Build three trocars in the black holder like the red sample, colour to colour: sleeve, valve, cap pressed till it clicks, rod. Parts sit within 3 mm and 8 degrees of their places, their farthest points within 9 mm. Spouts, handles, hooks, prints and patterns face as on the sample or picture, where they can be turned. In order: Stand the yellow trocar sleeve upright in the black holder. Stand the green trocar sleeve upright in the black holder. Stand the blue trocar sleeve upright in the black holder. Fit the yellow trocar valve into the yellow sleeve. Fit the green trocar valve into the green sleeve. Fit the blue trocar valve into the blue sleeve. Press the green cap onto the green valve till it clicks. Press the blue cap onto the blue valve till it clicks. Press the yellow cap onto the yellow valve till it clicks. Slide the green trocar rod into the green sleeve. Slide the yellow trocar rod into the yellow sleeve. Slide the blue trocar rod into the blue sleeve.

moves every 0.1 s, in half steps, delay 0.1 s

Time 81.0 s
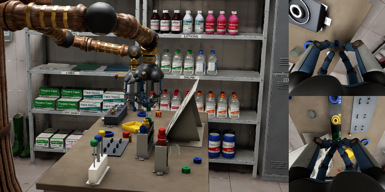C512 R505605690500600500443500582012t500483677i515500677m500514675r484501677e463512597 L485637846500600500414500551028t500524679i524500679m500476679r476500679e382547847

Rr504500498
hold
L496498498
Ri497499498r504499498
R498502494
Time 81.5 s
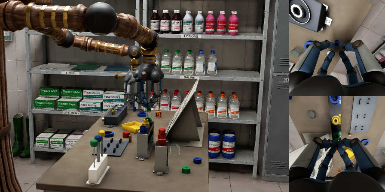C512 R505605690500600500443500582011t500483677i515500677m500514675r484501677e462512596 L486637846500600500414500551028t500524679i524500679m500476679r476500679e382547847

R499518486
R498530481
R497532487
R498528494
R499522498e503512513
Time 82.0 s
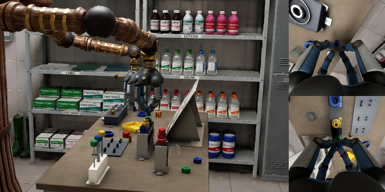C512 R505611687500600500443500582011t500483677i516500676m500514675r484501677e462516595 L485637846500600500414500551028t500524679i524500679m500476679r476500679e382548847

R497516500e503506513
R497520497t500501500
R499524496
R499524493i497498499
R501524492
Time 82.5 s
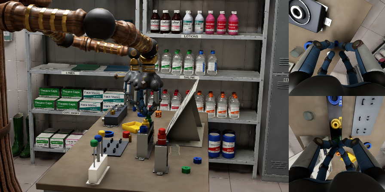C512 R505615688500600500443500582009t500486675i516503676m500515676r484503677e462517596 L485637846500600500414500551028t500524679i524500679m500476679r476500679e382547847

hold
hold
hold
hold
hold
